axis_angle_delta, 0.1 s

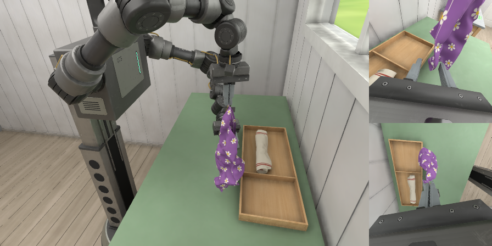R 543 -137 409, -1 0 -100, -95 -31 1, 2. L 553 -51 154, 31 -83 -47, -94 -34 0, 44. Base. Camera 599 -807 746, -26 81 -53, 96 26 -7

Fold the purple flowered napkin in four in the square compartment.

right gripper: 0.5
left position: 0.0 0.0 0.0; gripper: 0.4
base: 0.0 0.0 0.0
